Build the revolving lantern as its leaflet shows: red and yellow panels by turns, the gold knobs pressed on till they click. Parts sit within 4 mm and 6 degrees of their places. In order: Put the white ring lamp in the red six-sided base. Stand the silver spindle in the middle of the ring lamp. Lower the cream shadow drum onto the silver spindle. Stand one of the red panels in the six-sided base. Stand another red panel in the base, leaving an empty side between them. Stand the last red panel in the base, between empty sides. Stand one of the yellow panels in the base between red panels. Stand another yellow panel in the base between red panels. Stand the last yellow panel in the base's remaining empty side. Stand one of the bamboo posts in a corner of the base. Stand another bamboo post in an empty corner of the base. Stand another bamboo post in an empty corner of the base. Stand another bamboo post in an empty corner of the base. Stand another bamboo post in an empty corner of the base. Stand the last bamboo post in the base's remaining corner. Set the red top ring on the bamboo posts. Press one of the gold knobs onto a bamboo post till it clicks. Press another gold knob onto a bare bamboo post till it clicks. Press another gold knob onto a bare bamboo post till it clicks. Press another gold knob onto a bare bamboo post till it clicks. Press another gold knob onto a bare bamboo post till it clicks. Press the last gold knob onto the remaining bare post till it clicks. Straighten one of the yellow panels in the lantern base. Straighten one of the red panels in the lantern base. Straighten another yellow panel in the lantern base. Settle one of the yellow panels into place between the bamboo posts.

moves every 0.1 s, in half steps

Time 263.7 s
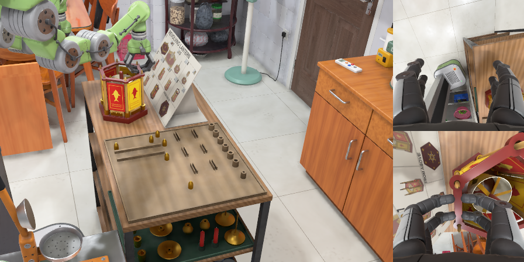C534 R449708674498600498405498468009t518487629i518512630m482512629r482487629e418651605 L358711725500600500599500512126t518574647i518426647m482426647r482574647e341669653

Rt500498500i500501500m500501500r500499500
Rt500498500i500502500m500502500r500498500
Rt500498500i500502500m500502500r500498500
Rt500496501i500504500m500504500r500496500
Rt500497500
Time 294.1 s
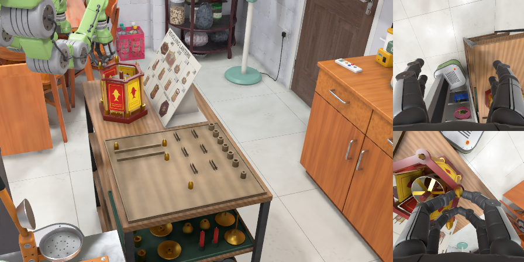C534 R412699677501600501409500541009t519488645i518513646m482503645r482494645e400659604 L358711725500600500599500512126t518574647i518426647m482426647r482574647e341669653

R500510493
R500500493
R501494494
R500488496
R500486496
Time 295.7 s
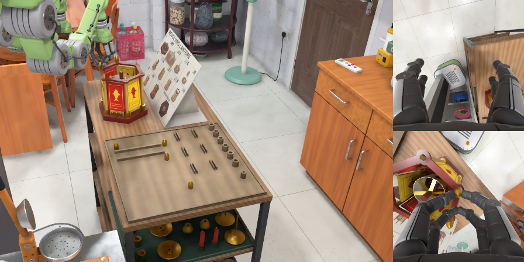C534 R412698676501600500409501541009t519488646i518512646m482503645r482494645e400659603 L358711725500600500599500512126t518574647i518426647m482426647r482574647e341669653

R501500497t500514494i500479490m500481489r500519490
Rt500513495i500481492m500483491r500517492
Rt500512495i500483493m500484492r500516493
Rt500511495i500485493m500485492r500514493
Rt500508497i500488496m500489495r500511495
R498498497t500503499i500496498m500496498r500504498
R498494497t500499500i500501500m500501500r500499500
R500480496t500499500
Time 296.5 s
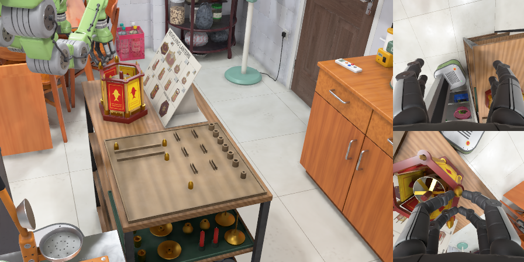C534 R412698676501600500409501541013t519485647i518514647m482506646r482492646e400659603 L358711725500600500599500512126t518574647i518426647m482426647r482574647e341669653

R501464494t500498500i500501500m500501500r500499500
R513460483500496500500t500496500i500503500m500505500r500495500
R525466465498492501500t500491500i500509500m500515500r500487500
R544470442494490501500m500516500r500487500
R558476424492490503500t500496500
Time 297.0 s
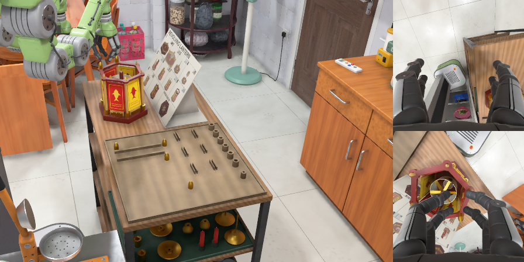C534 R419689668500600498407501536029t519477647i518522647m482519646r482480646e402653599 L358711726500600499599500512126t518574647i518426647m482426647r482574647e341669653

R565488412493490504500
R567502407495490503500
R568504408500492500500r500499500
R569502410507494496500
R573500412508494495500
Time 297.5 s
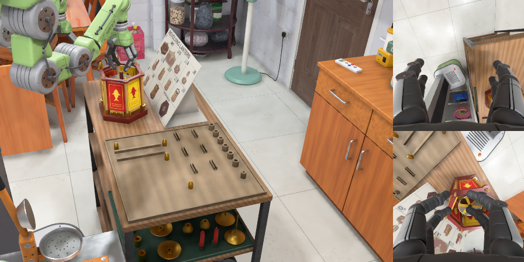C534 R438688645500600501404500529031t519477647i518523647m482523646r482477646e406653581 L358711725500600499599500512126t518574647i518426647m482426647r482574647e341669653

R574498411506496494500
R574500411504496495500
R573504412502496496500
R572508411500494496500
R568512408498494497500
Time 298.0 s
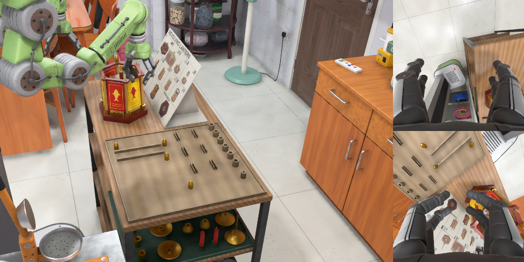C534 R458689622503600504403502524031t519477647i518523647m482523646r482477646e408657567 L358711725500600499599500512126t518574647i518426647m482426647r482574647e341669653

R565512408496492498500
R563510404496490500500
R559514402496490500500
R555518402496488498500
R551530404496488498500
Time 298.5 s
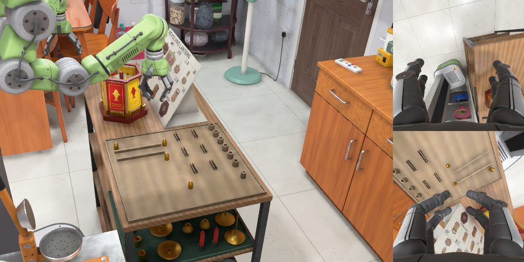C534 R474694597503600503401503515031t519477647i518523647m482523646r482477646e410657558 L358711725500600500599500512126t518574647i518426647m482426647r482574647e341669653

R549538405496488498500
R547546409497488499500e505514478
R545552410497490499500e509514480
R544552409497492499500e513514483
R544550409497492499500
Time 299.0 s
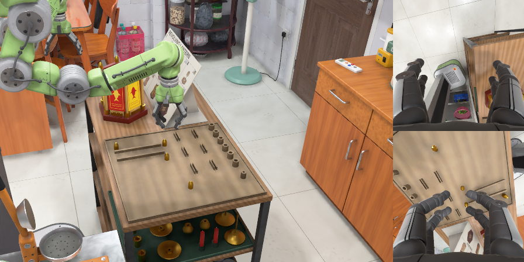C534 R487707573502600501400502505031t519477647i518523647m482523646r482477646e412660553 L358711725500600500599500512126t518574647i518426647m482426647r482574647e341669653

R547552412499490498500
R549554415499488498500
R550562422497488499500
R549570432497488499500
R542574446498488501500
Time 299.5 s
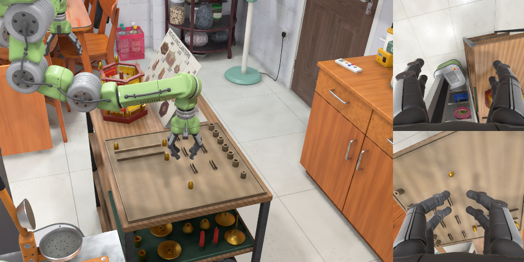C534 R501724552500600500400500494031t519477647i518523647m482523646r482477646e422664549 L358711725500600500599500512126t518574647i518426647m482426647r482574647e341669653

R532574461498490501500
R520564476
R509550488
R501530497
R498514501
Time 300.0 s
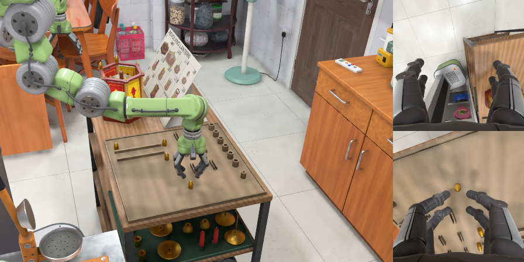C534 R505737548500600500400500490031t519477647i518523647m482523646r482477646e428668547 L358711725500600500599500512126t518574647i518426647m482426647r482574647e341669653

R498506501
R499504498
hold
hold
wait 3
R498498501
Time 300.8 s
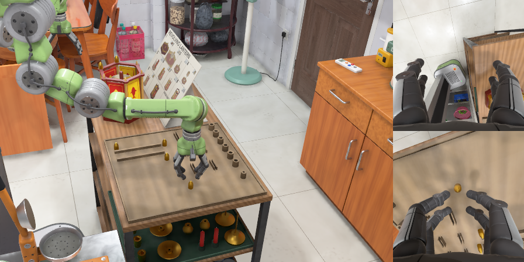C534 R505738548500600500400500490031t519477647i518523647m482523646r482477646e428668547 L358711725500600500599500512126t518574647i518426647m482426647r482574647e341669653

hold
R498498501
hold
hold
hold
R499514498
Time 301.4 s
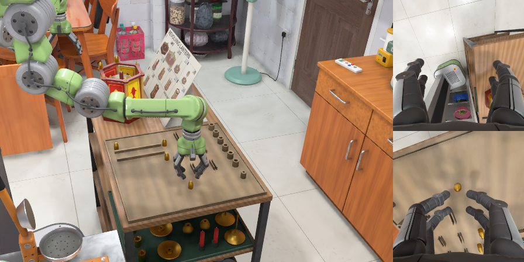C534 R505738548500600500400500490031t519477647i518523647m482523646r482477646e428668547 L358711725500600500599500512126t518574647i518426647m482426647r482574647e341669653

R501528497
R501532497
R501524497
R497514499
hold
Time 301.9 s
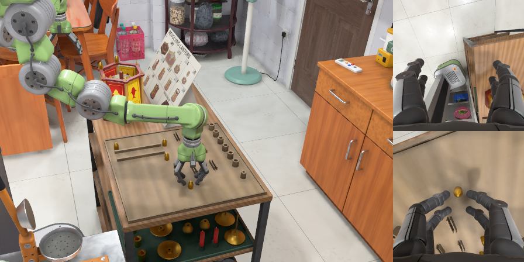C534 R505745548500600500400500490031t519477647i518523647m482523646r482477646e429670547 L358711725500600500599500512126t518574647i518426647m482426647r482574647e341669653

hold
hold
Rt500505500i500495500m500495500r500504500
hold
Rt500505500i500495500r500504500
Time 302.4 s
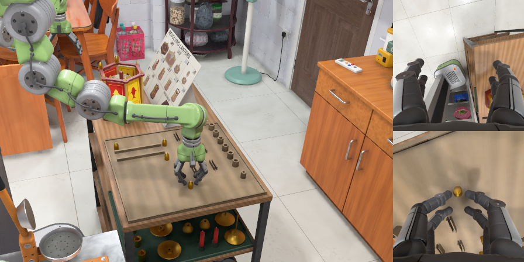C534 R505745548500600500400500490022t519481647i518519647m482519646r482480646e428670547 L358711725500600500599500512126t518574647i518426647m482426647r482574647e341669653

Rt500505500i500495500m500495500r500504500
Rt500505500i500495500m500495500r500504500
Rt500505500i500495500m500495500r500504500
Rt500505500i500495500m500495500r500504500
Rt499500500i500500499m500495500r500504500
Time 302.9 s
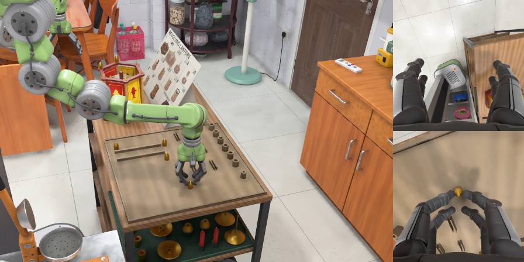C534 R505745548500600500400500490013t519486647i518515647m482513647r482486646e428670547 L358711725500600500599500512126t518574647i518426647m482426647r482574647e341669653

Rt500499499i500500499m500495500r500504500
Rm500495500r500504500
Rm500495500r500504500
Rm500495500r500504500
Rr500504500
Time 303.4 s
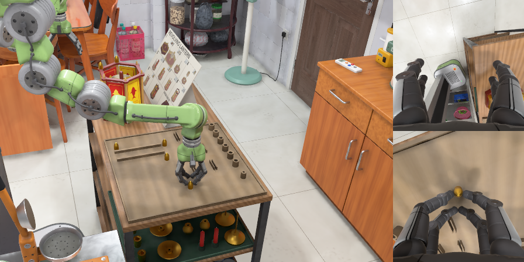C534 R505745548500600500400500490015t519485646i518516646m482506647r482491647e428670547 L358711725500600500599500512126t518574647i518426647m482426647r482574647e341669653

Rr500505500
Rt500502499i500497499m500496498r500503498
Rt500508497i500489496m500488494r500511495
Rt500510496i500485494m500484492r500514493
Rt500507498i500490497m500488495r500510496
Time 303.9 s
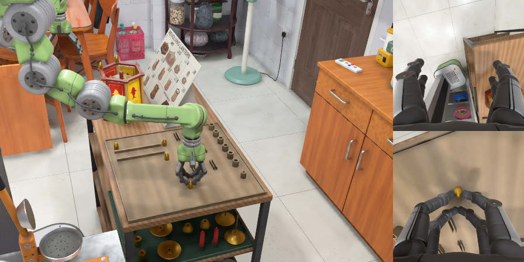C534 R505745548500600500400500490011t519486646i518513646m482504646r482493646e428670547 L358711725500600500599500512126t518574647i518426647m482426647r482574647e341669653

R497490499i500490497m500489495
R497476502i500490496m500488494r500511495
R488468515t500508497i500489496r500512495
R476468536m500487494
R463466558t500509496i500487495m500486493r500514493
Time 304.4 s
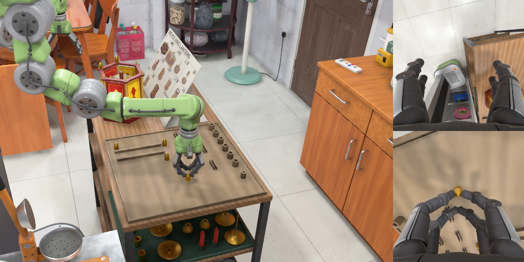C534 R502738554501600500400501491011t519487646i518513646m482504646r482493646e425669548 L358711725500600500599500512126t518574647i518426647m482426647r482574647e341669653

R454464578501500502500t500510496i500485494m500484492r500516493
R452464589t500512495i500483493m500482491r500517491
R458464595t500513494i500482491m500480489r500519490
R464462598i500482492
R470462599
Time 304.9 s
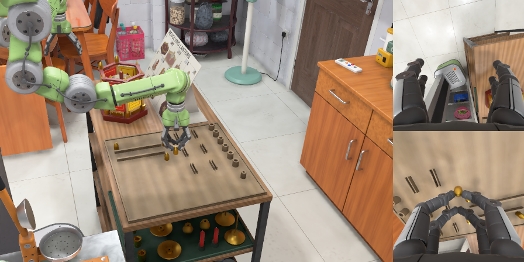C534 R490728578501600499400501491010t519487646i518513646m482504646r482493646e417669554 L358711725500600500599500512126t518574647i518426647m482426647r482574647e341669653

R475464600
R481464602
R484464602
R485464601
R488464602
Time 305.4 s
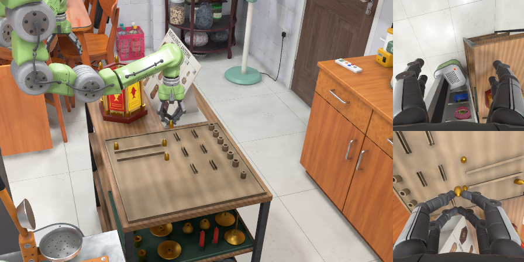C534 R485719606500600499400500491010t519487646i518513646m482504646r482493646e420665564 L358711725500600500599500512126t518574647i518426647m482426647r482574647e341669653

R489464603
R488466602
R488466602
R485466601
R483464600
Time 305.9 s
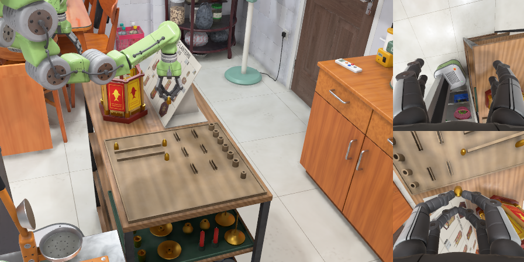C534 R482710635500600499400500491010t519487646i518513646m482504646r482493646e426658580 L358711725500600500599500512126t518574647i518426647m482426647r482574647e341669653

R477464599
R471464598
R463466596
R458466592
R451466587
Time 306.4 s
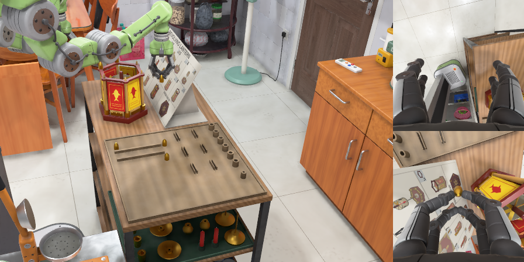C534 R472701661500600499400500491010t519487646i518513646m482504646r482493646e428648597 L358711726500600500599500512126t518574647i518426647m482426647r482574647e341669653

R442466585
R435468581
R429468575
R428472566
R431476560
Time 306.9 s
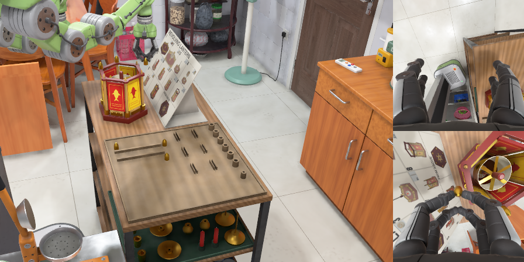C534 R454693682500600499400500491010t519487646i518513646m482504646r482493646e422639612 L358711726500600500599500512126t518574647i518426647m482426647r482574647e341669653

R440482547
R453486534
R471494521
R487502506
R498506497
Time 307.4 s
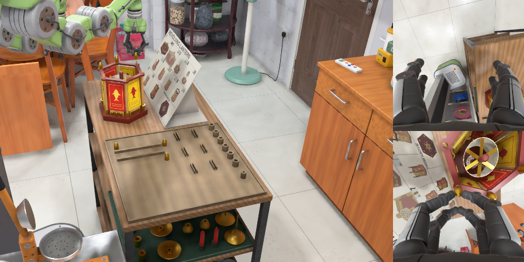C534 R445692690500600499400500491010t519487646i518513646m482504646r482493646e418635617 L358711726500600500599500512126t518574647i518426647m482426647r482574647e341669653

R501504494
R500502496
hold
hold
hold
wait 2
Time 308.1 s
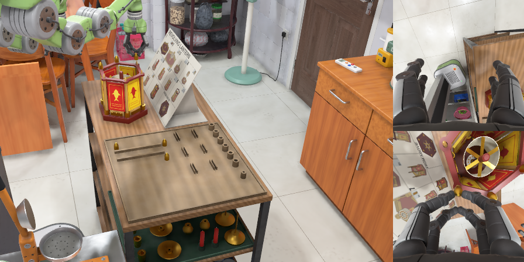C534 R445693690500600500400500490010t519487646i518513646m482504646r482493646e418635617 L358711726500600499599500512126t518574647i518426647m482426647r482574647e341669653

R502498492
hold
hold
hold
R502500496
R503502498499500503500
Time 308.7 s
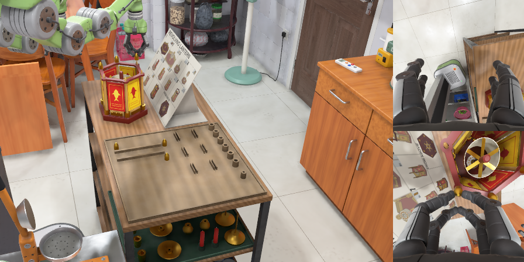C534 R445693689500600500400500490010t519487646i518513646m482504646r482493646e418636617 L358711725500600500599500512126t518574647i518426647m482426647r482574647e341669653

R503504498
R501504497
R500508496
R497514495
R499518494
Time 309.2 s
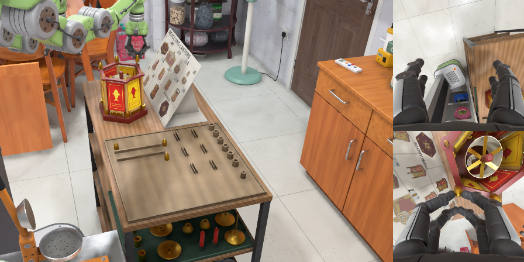C534 R446695690499600499400498490010t519487646i518513646m482504646r482493646e419636618 L358711725500600500599500512126t518574647i518426647m482426647r482574647e341669653

R500518496
R500510496
hold
hold
R498502497t500516493i500477489m500476486r500524487
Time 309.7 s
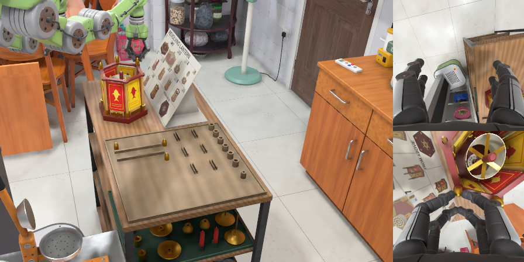C534 R446698690499600499400499491010t519487646i518513646m482504646r482493646e418637617 L358711726500600500599500512126t518574647i518426647m482426647r482574647e341669653

R498504497t500526486i500464478m500464473r500536475
R500508496t500531481i500458471m500458465r500542467
R499514494i500457470m500458464r500542466
R500520493m500458464
R500522493
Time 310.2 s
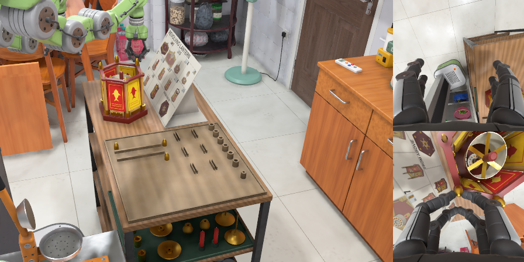C534 R446699690499600500400499490008t519489645i518513645m482503646r482494646e419637618 L357711725500600500599500512126t518574647i518426647m482426647r482574647e341669653

R500522493i500457469
hold
hold
R499510494
R499500494
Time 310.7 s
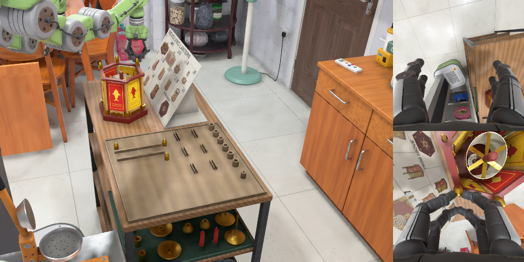C534 R446699690499600499400499490008t519489645i518513645m482503646r482494646e419636618 L357711725500600500599500512126t518574647i518426647m482426647r482574647e341669653

R500492496
R500486496
R500486496
R499488494
hold
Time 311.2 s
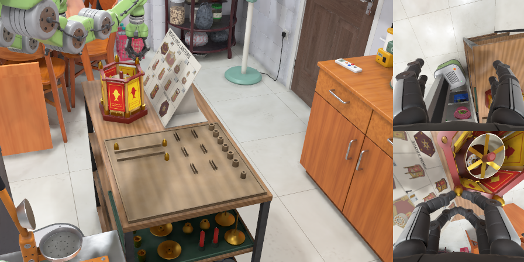C534 R446697690498600499400498490008t519489645i518512645m482503646r482494646e418636617 L358711726500600500599500512126t518574647i518426647m482426647r482574647e341669653

hold
hold
hold
R500504496t500525486i500463477m500463472r500537474
R498510497t500519490i500470484m500470480r500530481
